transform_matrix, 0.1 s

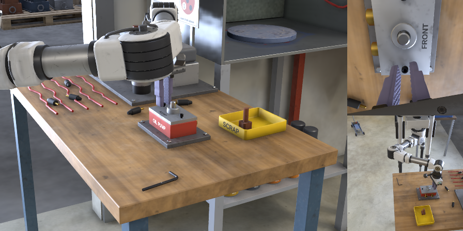R 708 74 75, 1 0 -100, -98 -22 -1, 15. Base. Camera 111 -1075 528, 45 82 -36, 88 -48 1
matrix: 0.216 -0.976 0.007 0.708 -0.976 -0.216 0.003 0.074 -0.001 -0.008 -1.000 0.075; gripper: 0.015
base: 0.000 0.000 0.000

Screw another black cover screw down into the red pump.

matrix: 0.680 -0.733 0.006 0.708 -0.733 -0.680 -0.003 0.074 0.006 -0.003 -1.000 0.075
